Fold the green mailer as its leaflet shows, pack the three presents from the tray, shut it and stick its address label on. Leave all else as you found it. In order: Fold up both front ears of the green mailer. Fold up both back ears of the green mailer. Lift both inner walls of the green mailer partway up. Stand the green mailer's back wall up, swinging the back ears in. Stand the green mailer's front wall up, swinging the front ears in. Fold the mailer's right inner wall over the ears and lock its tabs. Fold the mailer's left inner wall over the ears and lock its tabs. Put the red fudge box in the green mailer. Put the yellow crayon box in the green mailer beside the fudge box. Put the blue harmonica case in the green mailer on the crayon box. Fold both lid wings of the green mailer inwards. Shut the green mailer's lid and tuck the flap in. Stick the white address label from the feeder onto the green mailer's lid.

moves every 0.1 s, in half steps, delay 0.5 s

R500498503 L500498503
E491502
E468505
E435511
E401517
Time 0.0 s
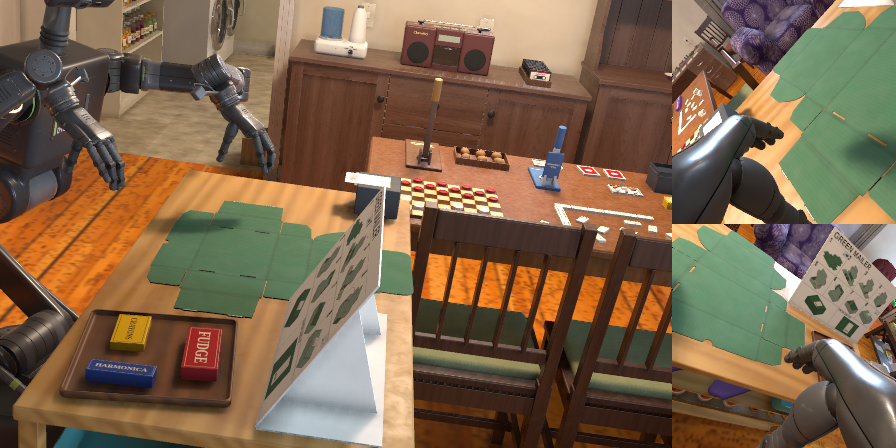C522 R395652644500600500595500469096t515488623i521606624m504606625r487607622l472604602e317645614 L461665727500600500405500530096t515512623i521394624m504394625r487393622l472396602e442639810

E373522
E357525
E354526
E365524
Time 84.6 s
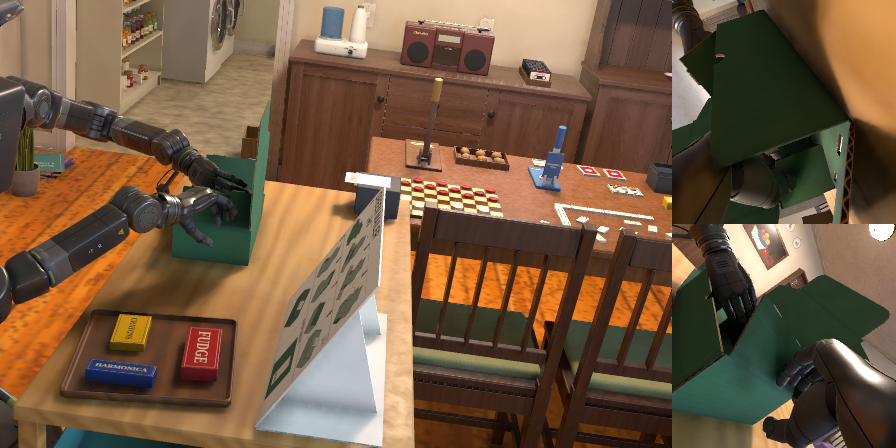C522 R457673646554577533528446579042t515516625i521567624m504578625r488578622l473580610e375673557 L463682705593536504495503600000t514463625i522448626m504449624r487452622l472450610e360666778

Ri505536501
R506504500504502502500t500502500i505536501m500499500r500499500l500499500 L506504502500500500500
Ri505537501
hold
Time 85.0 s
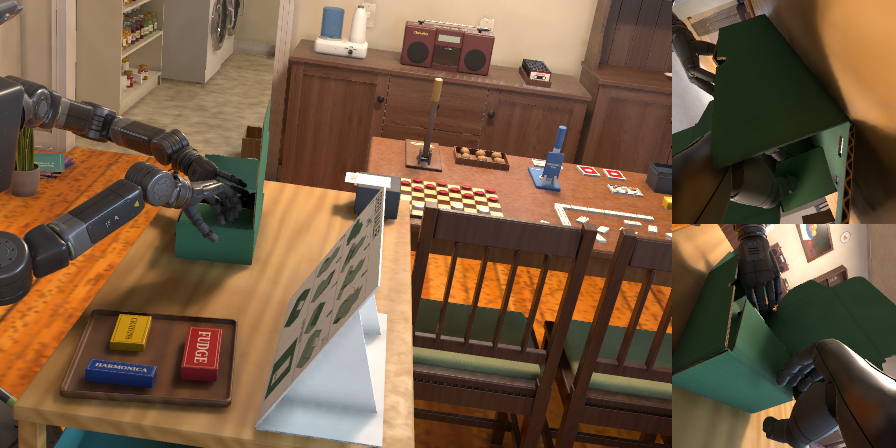C522 R459673648554583516521468592042t515516625i520567623m504578625r488578622l473580610e383663561 L463682705593536504495503600000t513464625i521449625m504450624r487452622l472450610e360667778

Rm500499500 Lt506474489i500514494m501505497r500501500
Ri501500500
Ri499493501
Ri499488502
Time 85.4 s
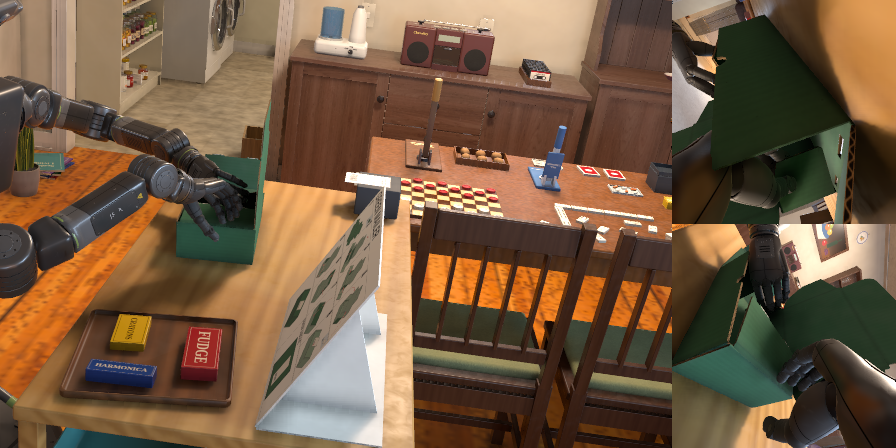C522 R459672647554583516520469593053t515517625i523593626m504577625r488577622l473579610e383663561 L464682706593537504494503600000t513462625i520448625m504449624r487452622l472450610e361666779

Ri498485502
Ri498482501
Ri498482499
Ri498484498
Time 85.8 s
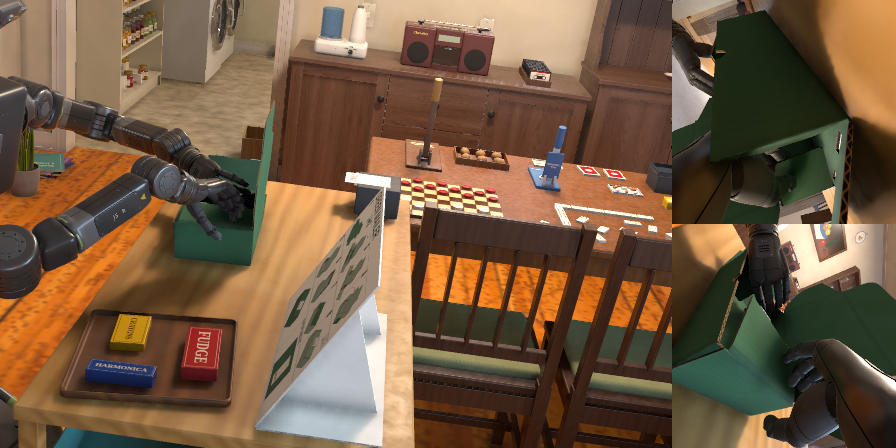C522 R460673648554583515521469593057t515518625i525602624m504576625r488577622l473579610e383663561 L464681706593536504495503600000t513462625i522449625m504449624r487453622l472450610e360666779

Ri499487498
Ri500491499
hold
hold
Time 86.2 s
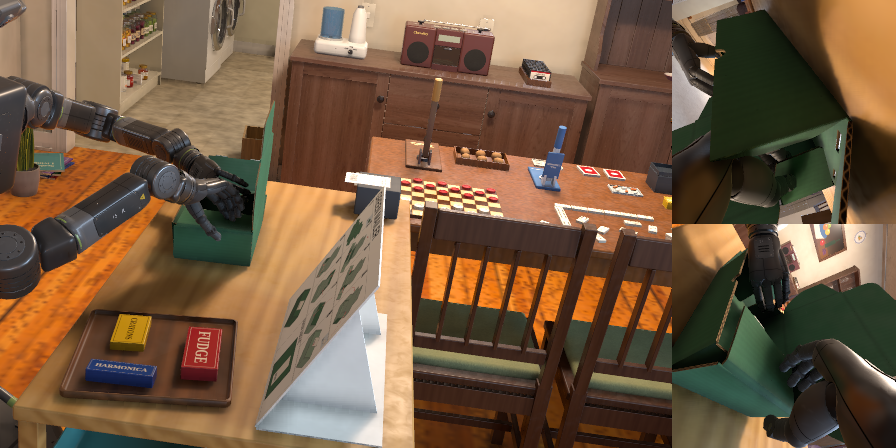C522 R460673648554583515521469593047t515518625i522584626m504576625r488577622l473579610e383663561 L464681706593536504495503600000t513462625i522449625m504449624r487453622l472450610e360666779

Ri500496500
hold
Rt500501499i501497501 Lt504475489i498513494m500506496
Ri501498501
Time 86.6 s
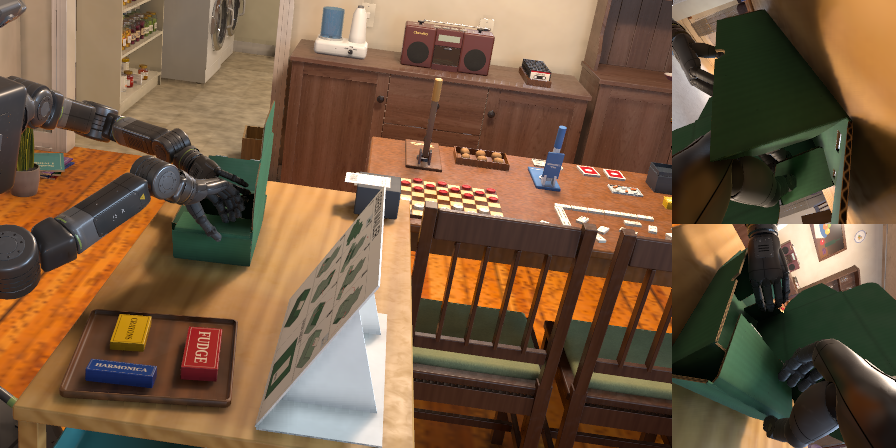C522 R460673648554583515521469593043t515517625i521574624m504576625r488577622l473579610e383663561 L464681706593536504495503600000t513462625i522449625m504449624r487453622l472450610e360666779

hold
Ri501499500
hold
Rt500500501 L498506504500500500500
Ri500499500 L495504512500504502500
Ri500499500 L491504519500506504500
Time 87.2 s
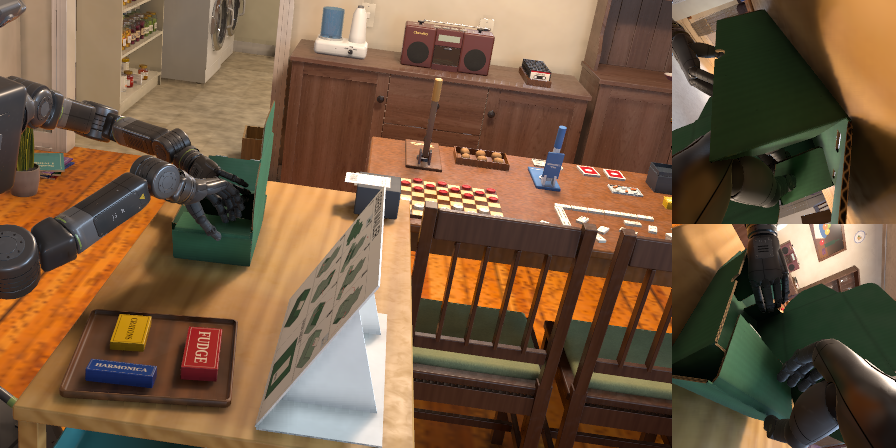C522 R460673648554583515521469593043t515518624i521574626m504576625r488577622l473579610e383663561 L464682706593536504495503600000t513462624i521448625m503449624r487453622l472450610e361666779

Ri500499500 L492504523
L495506518500502500500
Ri500500499 L497508510500500496500
L498512504500500494500
L498514502502500494500
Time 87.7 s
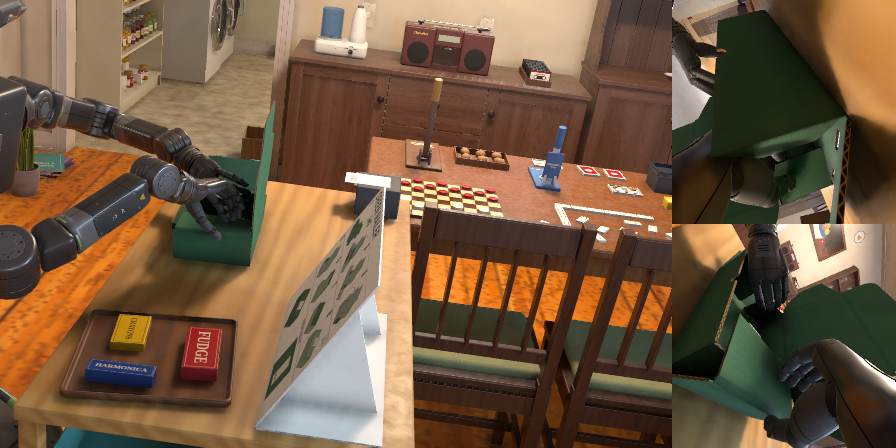C522 R460673648554583516521469593043t515517625i521575626m504576625r488577622l473579610e383663561 L463682707593538502497503600000t513462624i521449625m503449624r487453622l472450610e360658781

Ri500499500 L498516502502500494500
hold
Li499511496
hold
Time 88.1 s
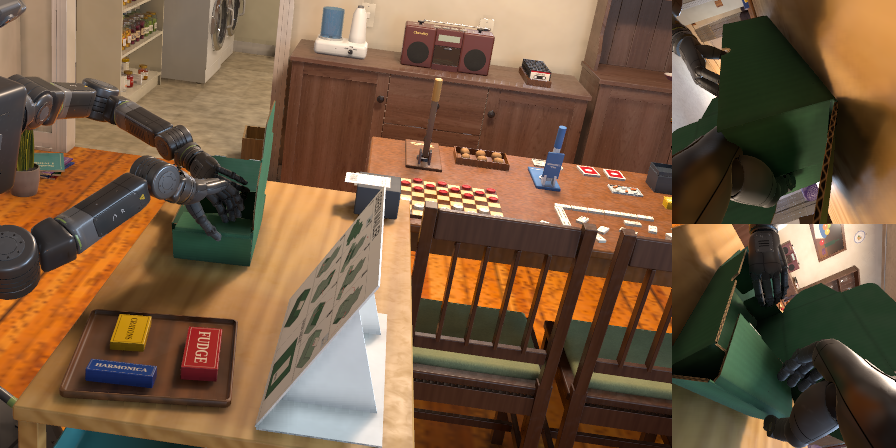C522 R460673648554583515521469593043t515518625i521576625m504576625r488577622l473579610e383663561 L463681709593538500498504600000t513462624i521449625m503449624r487452622l472450610e359654782

Ri501499501
R498500500504498498500t500499500i501500501m500501500r500501500l500501500
R498500502516496497500
R496502504524496496500
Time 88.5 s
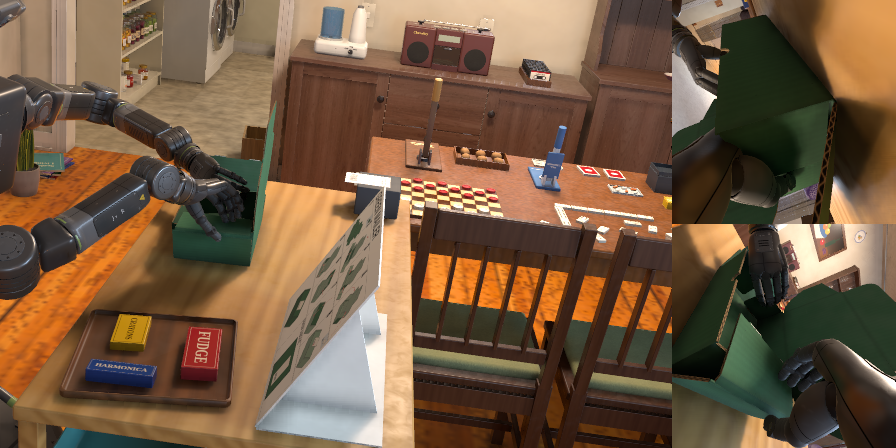C522 R460673648554583515521469593044t515518625i521576625m504576625r488577622l473579610e383663561 L463681709593537500498503600000t513462624i521449625m503449624r487452622l472450610e359655782

R495504510528498496500
R493506519524500496500i500500499
R494508525516502499500
R494508525504504500500
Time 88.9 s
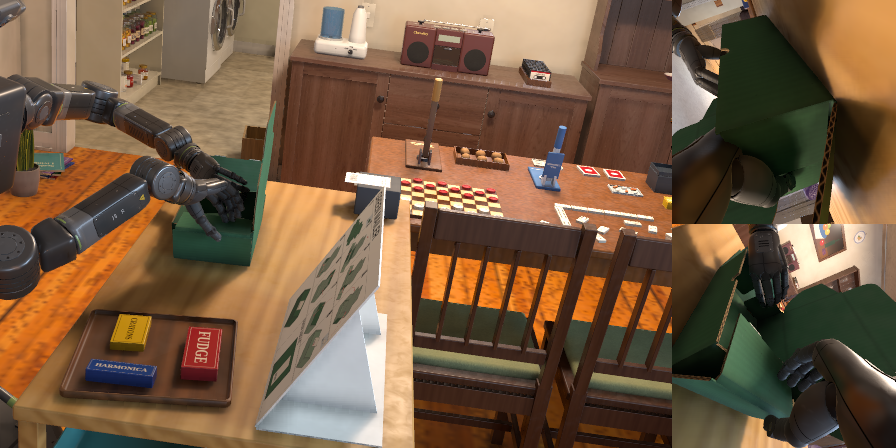C522 R460673648554582518520467592045t515517625i521577626m504576625r488577622l473579610e382665561 L463681709593537500498503600000t513462624i521449625m503449624r487452622l472450610e359654782

R497510518490502503500
R501508512480500503500
R503508508474500506500 L498516504
R502510506472500504500t501500499i500499501
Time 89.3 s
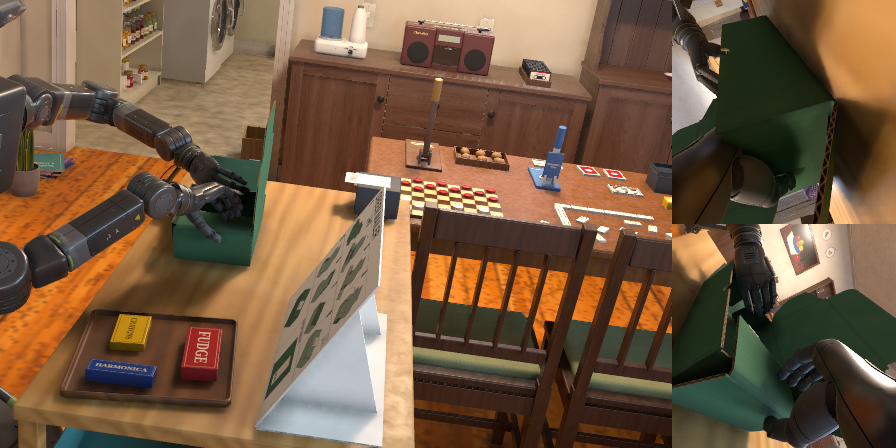C522 R459674651556577532519451585045t515517625i521577625m504577625r488578622l473580610e379672562 L463681709593537500498503600000t513462624i521449625m503449624r487452622l472450610e359654782

R502510506472498504500i500499501
R502508504476498504500
Ri500498500
R500502500496500500500
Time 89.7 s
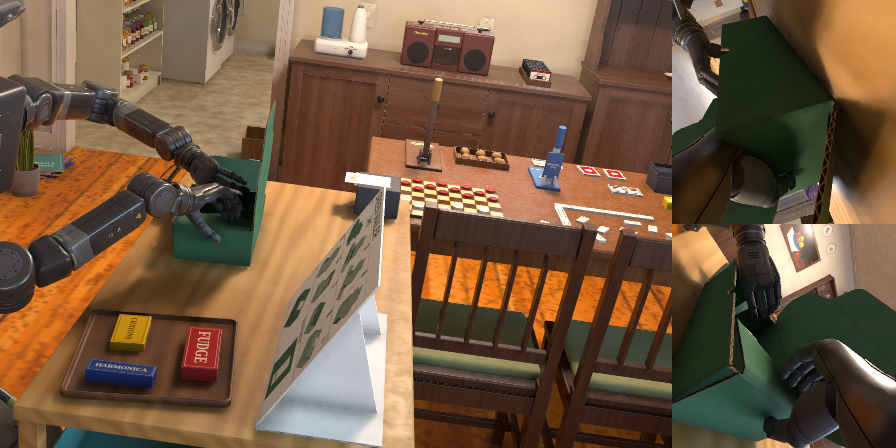C522 R459676655555580525520458589046t515516625i521578625m504577625r488578622l473580610e382669565 L463681709593537500498503600000t513462624i521449625m503448624r487452622l472450610e359654782

hold
hold
Rt500500501 Lt505476490m501507496
R500502498492498501500
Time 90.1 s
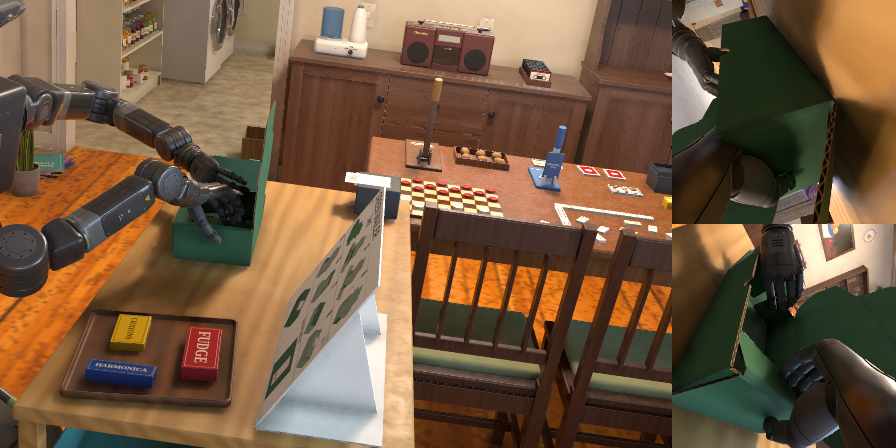C522 R459678655552585511521475595047t515516624i521578626m504577625r488578622l473580610e386664568 L463681709593537500498503600000t513462624i521449625m503448624r487452622l472450610e359654782

R502510498478494502500
R504516498468488502500
R504520498464486503500
R504524494466484504500
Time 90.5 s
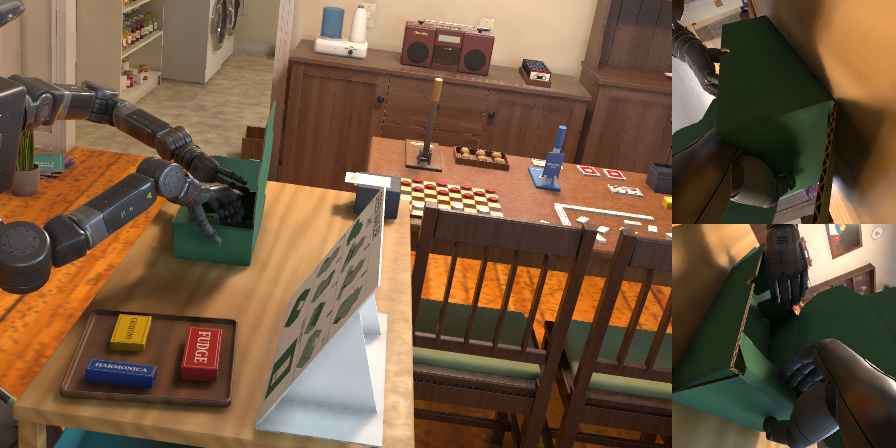C522 R459679655552585510521476595047t515516624i521577626m504577625r488578622l473580610e386664568 L463681709593537500498503600000t513462624i521449625m503448624r487452622l472450610e359654782

R502526494466482502500
R500518494474484502500
R498508498
Ri501499499
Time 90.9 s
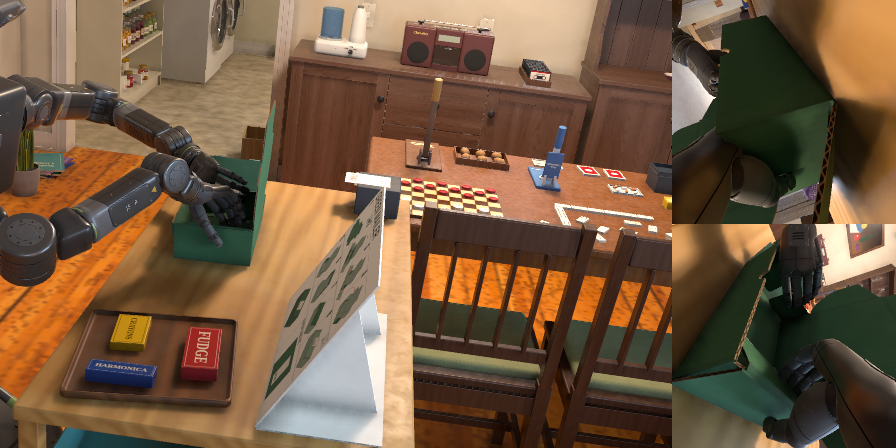C522 R460680655551586502516488598047t515516625i521577626m504577625r488578622l473580610e388660571 L463681709593537500498503600000t513462624i521449625m503449624r487452622l472450610e359654782

hold
R498498498
Rt500506499i500500501m500495500r500495500l500497500
R498498496t500506500
